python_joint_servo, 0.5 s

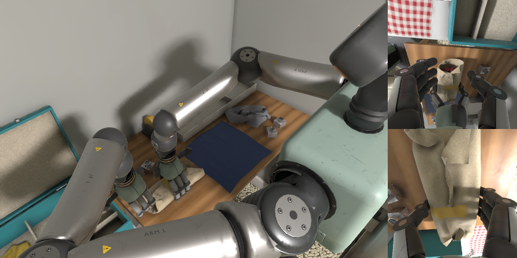R joints 97 -19 -114 69 -68 16 0, 474 161 63, -1 0 -100, -100 1 1, 85, tips 0 -51 145, 23 50 147, 0 51 147, -23 51 147. L joints 116 67 -119 123 -70 4 -33, 463 306 150, 13 -14 -98, 99 4 13, 59, tips 0 39 145, 23 -38 147, 0 -38 147, -23 -37 147. Torso joints 704. Base. Camera -5 495 886, 53 -50 -69, -70 -71 -3
right.servo_j([1.698, -0.323, -1.986, 1.204, -1.185, 0.280, -0.006])
right.gripper.move(0.085)
right.move_thumb(0.000, -0.051, 0.145)
right.move_index(0.023, 0.050, 0.147)
right.move_middle(0.000, 0.051, 0.147)
right.move_ring(-0.023, 0.051, 0.147)
left.servo_j([2.033, 1.170, -2.073, 2.146, -1.225, 0.076, -0.581])
left.gripper.move(0.059)
left.move_thumb(0.000, 0.039, 0.145)
left.move_index(0.023, -0.038, 0.147)
left.move_middle(0.000, -0.038, 0.147)
left.move_ring(-0.023, -0.037, 0.147)
torso.move(0.704)
base.move(0.000, 0.000, 0.000)

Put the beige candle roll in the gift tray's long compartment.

right.servo_j([1.739, -0.246, -1.957, 1.288, -1.205, 0.278, -0.008])
right.gripper.move(0.070)
right.move_thumb(0.000, -0.020, 0.141)
right.move_index(0.023, 0.034, 0.146)
right.move_middle(0.000, 0.033, 0.147)
right.move_ring(-0.023, 0.034, 0.146)
left.gripper.move(0.060)
left.move_ring(-0.023, -0.038, 0.147)
